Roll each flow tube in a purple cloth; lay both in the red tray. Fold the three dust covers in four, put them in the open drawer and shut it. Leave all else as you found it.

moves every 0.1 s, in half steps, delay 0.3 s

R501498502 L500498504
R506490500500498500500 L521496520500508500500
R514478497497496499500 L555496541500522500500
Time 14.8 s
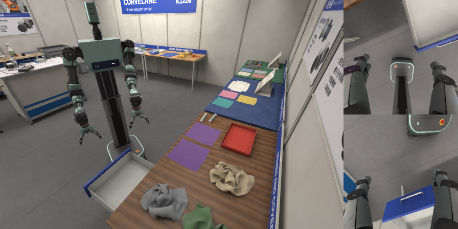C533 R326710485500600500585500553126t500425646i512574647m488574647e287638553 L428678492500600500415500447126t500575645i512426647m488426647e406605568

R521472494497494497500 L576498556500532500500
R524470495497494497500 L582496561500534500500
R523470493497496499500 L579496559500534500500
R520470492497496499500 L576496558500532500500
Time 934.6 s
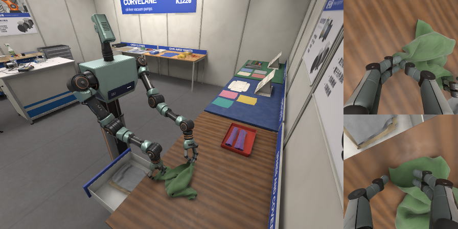C533 R468721408501600501577498563052t500465645i512534646m488534646e399649447 L524700421512589456412489454000t500507647i512494646m488492648e464632504

R496502501500484500500
hold
hold
hold
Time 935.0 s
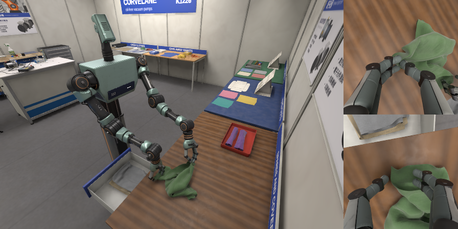C533 R467722408501600501561499579052t500465645i512534646m488534646e398649447 L524700421512589456412489454000t500507647i512494646m488492648e464632504

R502498499500498500500
R504498499500496500500
R504498499502496499500
R503500501502496499500
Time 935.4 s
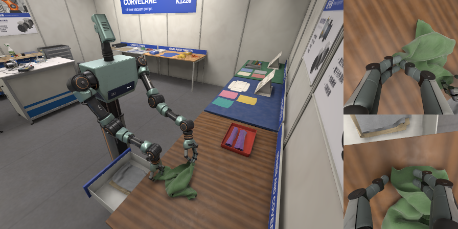C533 R467722408501600501559499581052t500465645i512534646m488534646e398649447 L524700421512589456412489454000t500507647i512494646m488492648e464632504

R502500499
R501500502
hold
R499500503
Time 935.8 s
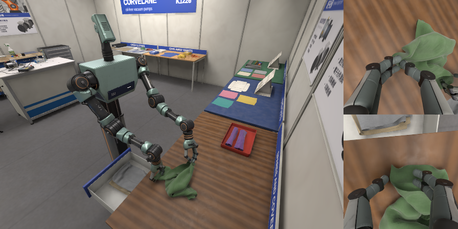C533 R468722408501600502556498582052t500465645i512534646m488534646e399649446 L524700421512589456412489454000t500507647i512494646m488492648e464632504

R498500501
hold
hold
hold
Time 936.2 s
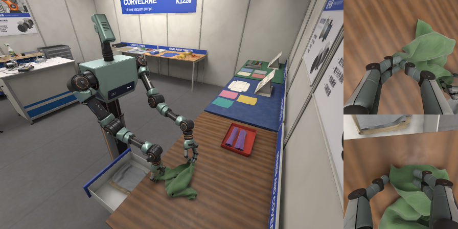C533 R468723408501600502556498582052t500465645i512534646m488534646e400648446 L524700421512589456412489454000t500507647i512494646m488492648e464632504

Rt500505500i500495500m500495500
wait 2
Rt500505500i500495500m500495500
Ri500495500m500495500
Rt500504500
Rt500504500i500495500m500496500
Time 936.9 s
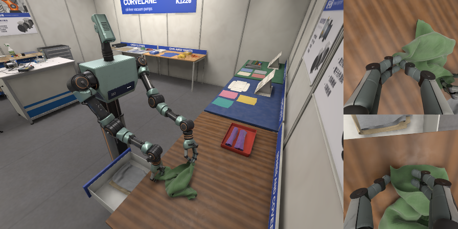C533 R468723408501600502556498582044t500469645i512530646m488530646e400648446 L524700421512589456412489454000t500507647i512494646m488492648e464632504

Rt500504500i500495500m500496500
Rt500504500m500496500
Rt500504500i500496500m500496500
Rt500504500i500496500m500496500
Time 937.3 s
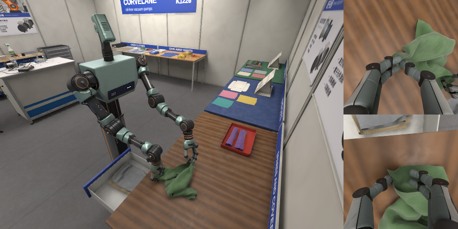C533 R468723408501600502557498582034t500474645i512526646m488525646e400648446 L524700421512589456412489454000t500507647i512494646m488492648e464632504

Rt500504500i500496500m500496500
Rt500504500i500496500m500496500
Rt500504500i500495500m500496500
Rt500504500m500496500
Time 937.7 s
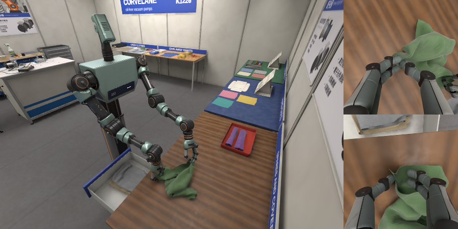C533 R468723408501600502557498582025t500479645i512521646m488520646e400648446 L524700421512589456412489454000t500507647i512494646m488492648e464632504

Rt500504500i500495500m500496500
Rt500504500i500495500m500496500
Rt500504500i500495500m500496500
Rt500504500i500495500m500495500
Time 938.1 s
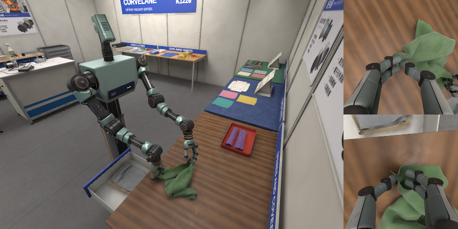C533 R468723408501600502557498582016t500483645i512517646m488516646e400648446 L524700421512589456412489454000t500507647i512494646m488492648e464632504

Rt500505500i500495500m500495500
Rt500505500i500495500m500495500
Rt500505500i500495500m500495500
Rt500506500i500495500m500494500
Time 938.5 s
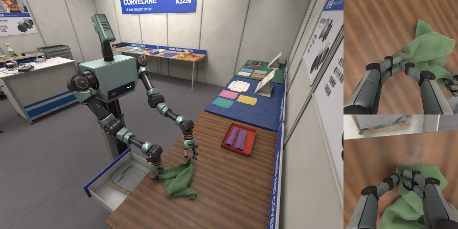C533 R468723408501600502556498582007t500488645i512512646m488511647e400648446 L524700421512589456412489454000t500507647i512494646m488492648e464632504

Rt500507499i500494499m500494499
Rt500507499i500494499m500494499
Rt500503498i500493499m500493499
Ri500493499m500494499
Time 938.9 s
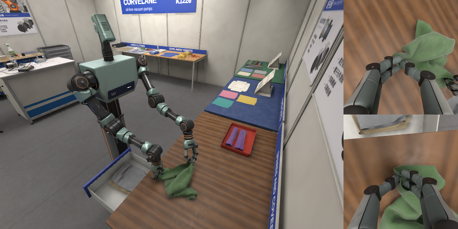C533 R468723408501600502556498582000t500491647i512508647m488507647e400648446 L524700421512589456412489454000t500507647i512494646m488492648e464632504

Rt500509496i500494497m500494497
Rt500520490i500488493m500488493
Rt500529484i500481489m500481489
Rt500530482i500479488m500479488
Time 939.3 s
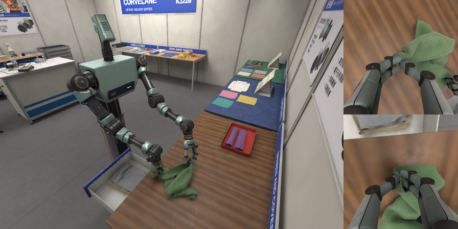C533 R468722408501600502556498583000t500490647i512506648m488504648e400648446 L524700421512589456412489454000t500507647i512494646m488492648e464632504

hold
hold
hold
R498502501
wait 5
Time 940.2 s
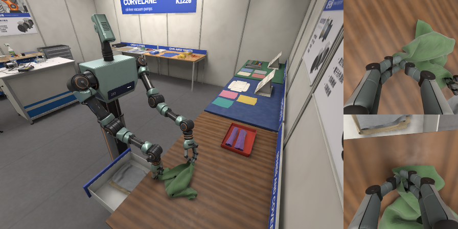C533 R468723408501600502556498583000t500493646i512505647m488505647e400648446 L524700421512589456412489454000t500507647i512494646m488492648e464632504

hold
hold
hold
R498504501
hold
hold
R496504501502500499500
hold
R498504501500500500500
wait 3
R499494503502498499500 L498494507498500501500
R499486503502496499500 L499490513496498501500
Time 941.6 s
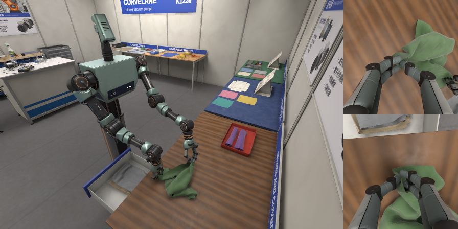C533 R468723408501600502556497583000t500493646i512505647m488505647e400648445 L524700421512589456412489454000t500507647i512494646m488492648e464632504

R501478502501496497500 L500488517496498501500
R499474503501496497500 L498486518495498504500
R499476503502496499500 L498488516495498504500
R499476503502496499500 L498488516496498501500
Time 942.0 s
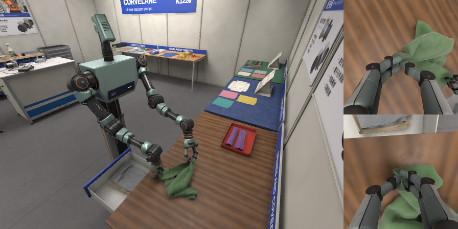C533 R468721408502600503555496584000t500493646i512505647m488505647e399649446 L524699422512588455412488453000t500507647i512494646m488492648e463634505

R500476500503496497500 L499488515496498501500
R500480500503496497500 L499490515497498503500
R498488501 L500494511
R499494503500498500500 L498496505498500501500
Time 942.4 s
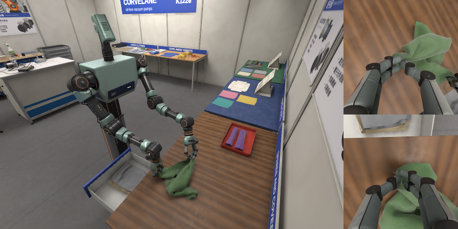C533 R469716408503600505552494585000t500494646i512505647m488505647e399649446 L524696426511587452413485453000t500507647i512494646m488492648e461638508

hold
hold
R500494500 L499496503
R500478500498492494500 L497486514
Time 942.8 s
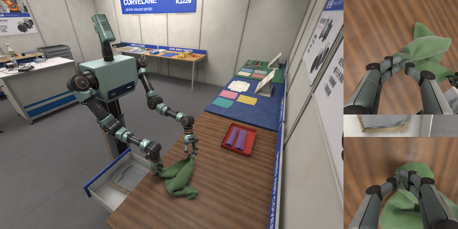C533 R469714408504600506550493586000t500494646i512505647m488505647e398649446 L524695427510587451414483452000t500507647i512494646m488492648e460639510

R501460502496486489500 L495474526500498500500
R501450504496482489500 L495468532501496502500
R501448502496482489500 L495468532503496501500
R502452499498482488500 L495472532
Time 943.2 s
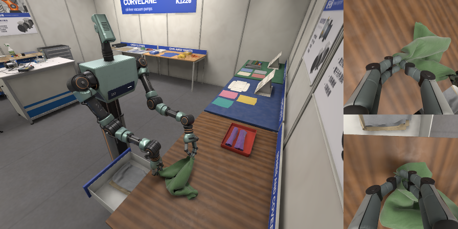C533 R469711408506600505547493588000t500494646i512505647m488505647e398650446 L524694429510587451414483452000t500507647i512494646m488492648e460640511

R502452499497482486500 L496472529501498502500
R502452499495482487500 L496470529501498502500
R503452501496482489500 L495468530503496501500
R503452501498482488500 L495470532
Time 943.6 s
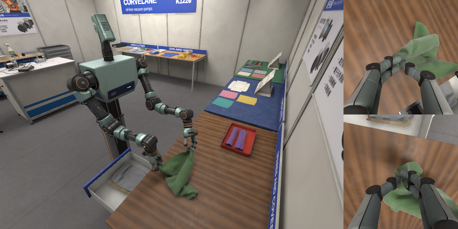C533 R470700408515599504534491594000t500494646i512505647m488505647e395651449 L524687436511587452415483450000t500507647i512494646m488492648e457643514

R503452501497482486500 L495470532501498502500
R501452502496482489500 L496470529501498502500
R503452501496482489500 L495470530503498501500
R504452500496482489500 L493468533502496499500
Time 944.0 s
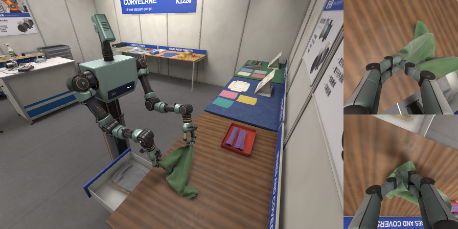C533 R471690407524597503520492598000t500494646i512505647m488505647e394652450 L523681442511588453417483448000t500507647i512494646m488492648e455646517

R506456500494484490500 L493468533501496497500
R508458499491486488500 L493468533503498497500
R511456500491486488500 L493468533503498497500
R511454500494486490500 L493466533503498497500
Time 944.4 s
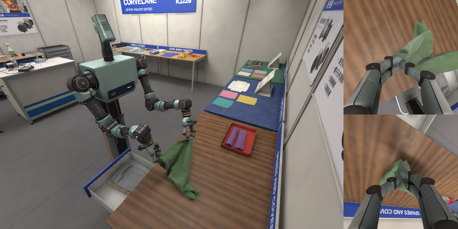C533 R472680407532595504505494600000t500494646i512505647m488505647e393652449 L522674449512588454418483445000t500507647i512494646m488492648e454647520

R509456501494486490500 L493466533503498497500
R508456499491486488500 L492466533503496497500
R508456499491486488500 L491468531503496497500
R508456499494486490500 L492466533502498495500
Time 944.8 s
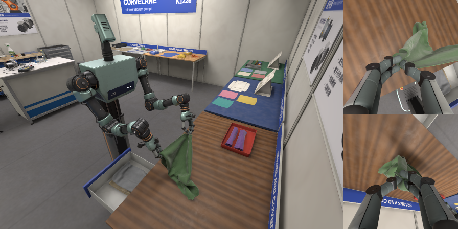C533 R475670407539592502494500600000t500494646i512505647m488505647e394652449 L521667456515589457418487444000t500507647i512494646m488492648e453649522

R506460500494488490500 L495470530
R504474499495492493500 L497482520501498497500i500519490
hold
L500498504
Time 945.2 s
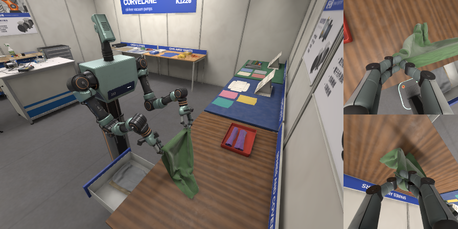C533 R478661407547588501484507598000t500494646i512506647m488505647e396651448 L520660463519589458419490442000t500507647i512494646m488492648e452650524

R495498498
hold
hold
hold
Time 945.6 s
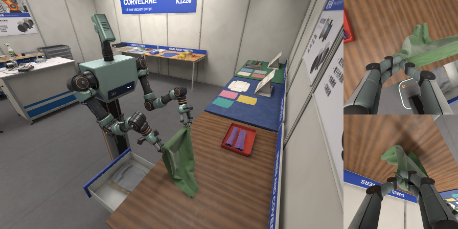C533 R478659407548588501481509598000t500494646i512506647m488505647e397650447 L519659464520589458420490441000t500507647i512494646m488492648e452650525

hold
R497498499
R501494497 L502496499500498500500
R505490496501502497500 L505490496499496503500
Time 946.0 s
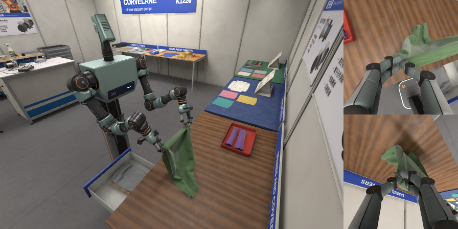C533 R478659407548588501481509598000t500495646i512506647m488505647e397650447 L519659464520589458420490441000t500507647i512494646m488492648e452650525

R505488496503502497500 L504488494497496503500
R506488498503502497500 L504488494496496501500
R507488497 L504488494496496501500
R506488500501500497500 L502486495496496501500
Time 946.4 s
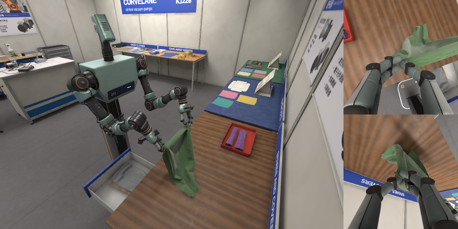C533 R479658407549587502481509598000t500494646i512506647m488505647e397650447 L520658463519589458421489440000t500507647i512494646m488492648e453650524

R503492501501500497500
hold
hold
R498498501
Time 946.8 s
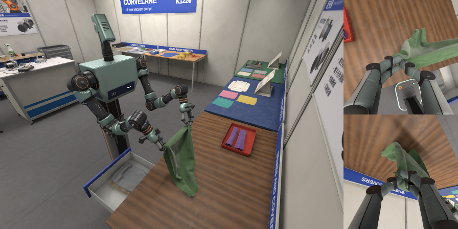C533 R481656406551586503482508598000t500494646i512506647m488505647e399649445 L521655462519588456423486438000t500507647i512494646m488492648e454649523

hold
R498494501 L498494501
R498482501e501484497 L498482501e504484499
R498466501e501466497 L498466501e503466501
R498452501e501456497 L498452501e504454500
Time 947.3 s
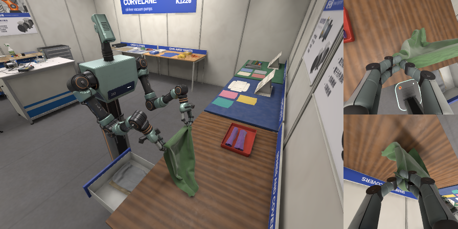C533 R481655406551586503482507598000t500494646i512506647m488505647e399649445 L521655462519588456423486438000t500507647i512494646m488492648e454649523

R496444501e505454496 L497444503e507454497
R496450501e503456497 L499450503e506456498
R499458503e501458497 L498458501e503458501
R499458503e501458497 L498458501e503458501
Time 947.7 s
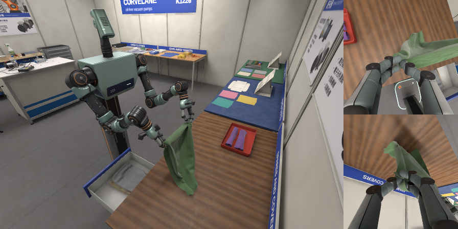C533 R481647406551586503482508598000t500494646i512506647m488505647e399643445 L521647462519588456423486438000t500507647i512494646m488492648e455643523

R498458501e501458497 L498458501e503458501
R496462501e499460498 L499462503e501460502
R496472501e494464502 L497472503e498462505
R498484501e496478500 L496484501e499478503
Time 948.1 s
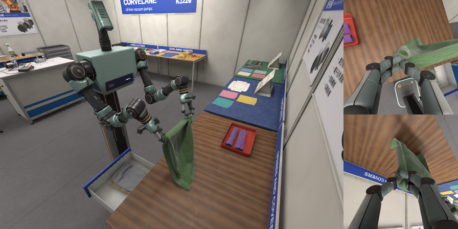C533 R481637406551586503482507598000t500494646i512506647m488505647e399633444 L521637461519588456423486438000t500507647i512494646m488492648e455633523

hold
hold
hold
hold
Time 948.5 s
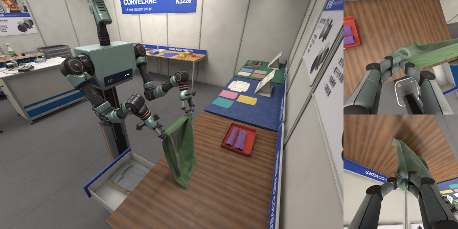C533 R481633406551586503482508598000t500494646i512506647m488505647e398626445 L521633462519588456423486438000t500507647i512494646m488492648e454626523

hold
hold
hold
L499498503
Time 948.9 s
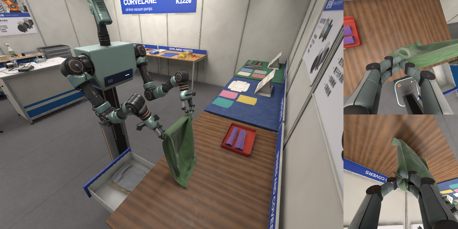C533 R482633406551586503482507598000t500494646i512506647m488505647e399626445 L521633461519588456423486438000t500507647i512494646m488492648e454626523

hold
hold
R512484491497504503500 L511484489503500497500
R525470482491506505500 L526470479509500495500
R534466476490506506500 L533466474510500494500
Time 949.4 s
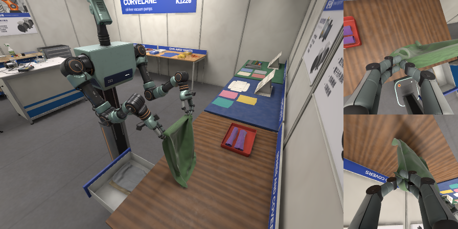C533 R481633406551586503482507598000t500494646i512506647m488505647e399626445 L521633462519588456423486438000t500507647i512494646m488492648e454626523

R533468474492508507500 L531468475510500492500
R531466475490508508500 L531466475510500492500
R530464478490508508500 L529464476510500492500
R530464478490508508500 L529464476510500492500
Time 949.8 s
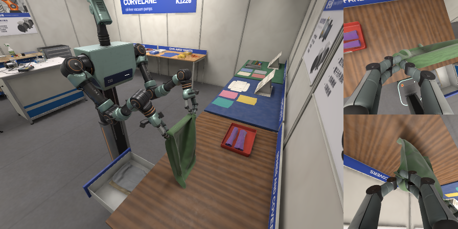C533 R487628401547588496486512598000t500494646i512506647m488505647e405622443 L527628457523589461422493437000t500507647i512494646m488492648e459622517

R528466478490508506500 L530466478510500492500
R530466478490506506500 L531466475510500492500
R531466475490506508500 L531466475510500492500
R531468475492508507500 L529468476510500492500
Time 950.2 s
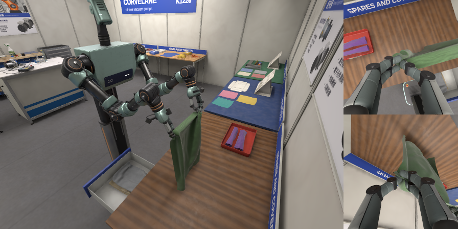C533 R494621396541590487491518598000t500494646i512506647m488505647e415614441 L534621451528591468422502437000t500507647i512494646m488492648e464614509

R528468478491508505500 L528468478508500493500
R515480488 L515480490505500496500
R503490497
hold
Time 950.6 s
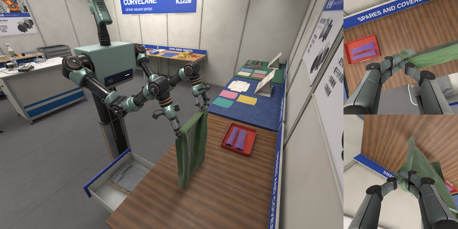C533 R502614390535592479494524597000t500494646i512506647m488505647e423604437 L541614446533591475423511438000t500507646i512494646m488492648e469605503

hold
hold
hold
hold
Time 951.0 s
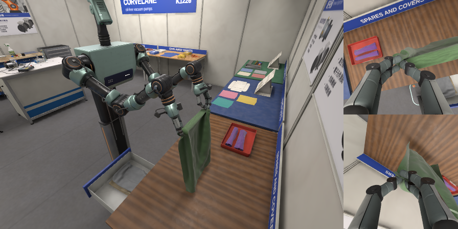C533 R503612389534591477495526597000t500494646i512506647m488505647e425601436 L543612445534591477423512438000t500507646i512494646m488492648e471601501

hold
hold
hold
hold
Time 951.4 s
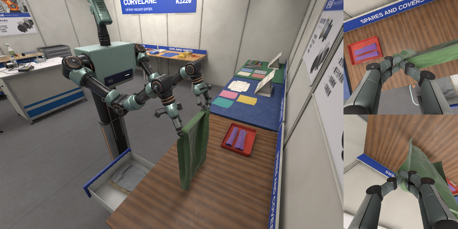C533 R503612389534591477495526597000t500494646i512506647m488505647e425601436 L543612445534591477423512438000t500507646i512494646m488492648e471602501

hold
R496498501
hold
hold
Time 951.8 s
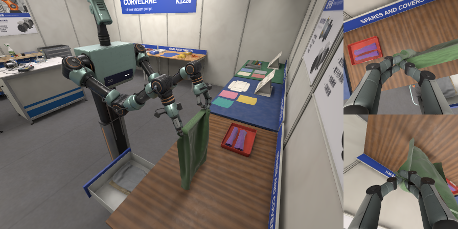C533 R503612389534591477495526597000t500494646i512506647m488505647e425601436 L543612445534591477423512438000t500507646i512494646m488492648e471602501

hold
hold
hold
hold
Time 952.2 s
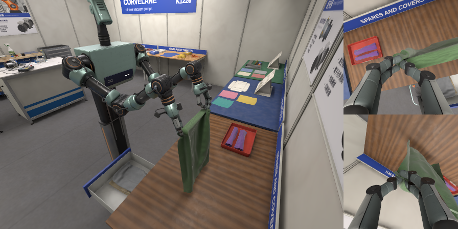C533 R503612389534591477495526597000t500494646i512506647m488505647e425601436 L543612445534591477423512438000t500507646i512494646m488492648e471602501

hold
hold
hold
hold
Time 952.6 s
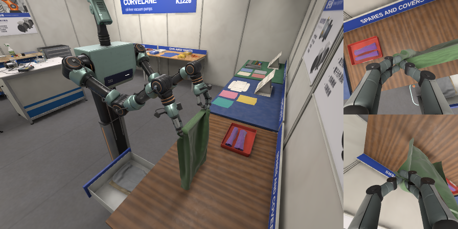C533 R503612389534591477495526597000t500494646i512506647m488505647e425601436 L543612445534591477423512438000t500507646i512494646m488492648e471602501

hold
hold
hold
hold
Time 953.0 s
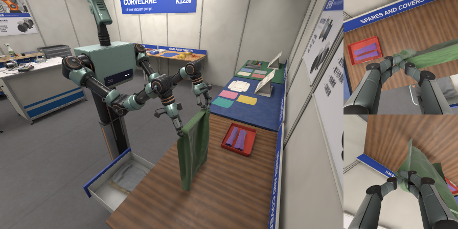C533 R503612389534591477495526597000t500494646i512506647m488505647e425601436 L543612445534591477423512438000t500507646i512494646m488492648e471602501

hold
hold
hold
hold
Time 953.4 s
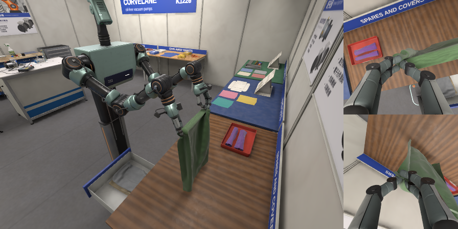C533 R503612389534591477495526597000t500494646i512506647m488505647e425601436 L543612445534591477423512438000t500507646i512494646m488492648e471602501

hold
hold
hold
hold
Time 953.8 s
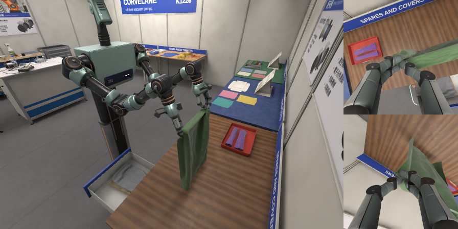C533 R503612389534591477495526597000t500494646i512506647m488505647e425601436 L543612445534591477423512438000t500507646i512494646m488492648e471602501

hold
hold
hold
hold
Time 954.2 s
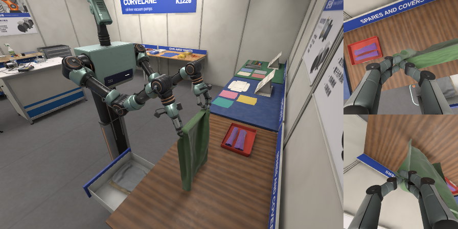C533 R503612389534591477495526597000t500494646i512506647m488505647e425601436 L543612445534591477423512438000t500507646i512494646m488492648e471602501

hold
hold
hold
hold
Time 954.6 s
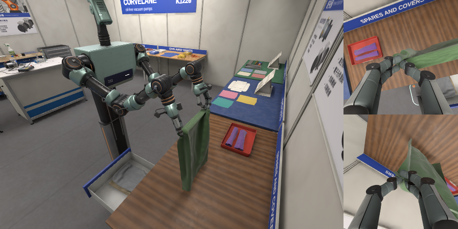C533 R503612389534591477495526597000t500494646i512506647m488505647e425601436 L543612445534591477423512438000t500507646i512494646m488492648e471602501

hold
hold
B505503500
B515510501
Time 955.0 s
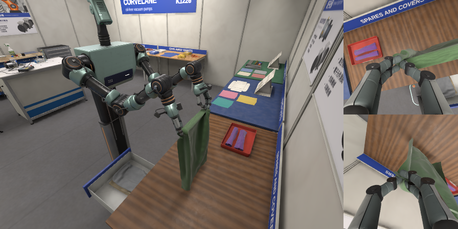C533 R503612389534591477495526597000t500494646i512506647m488505647e425601436 L543612445534591477423512438000t500507646i512494646m488492648e471602501

B527518501
B537524502
R516504502499500503500 B544528502
B547530503
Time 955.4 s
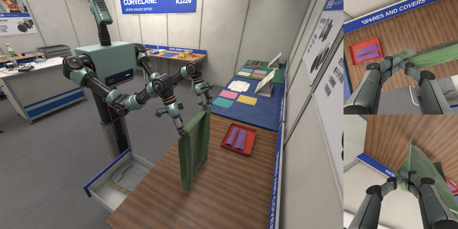C533 R506612389535591478495526597000t500494646i512506647m488505647e428601436 L546611445534591477423513438000t500507646i512494646m488492648e474601501

B545529502
B540526502
B530520501
B519512501
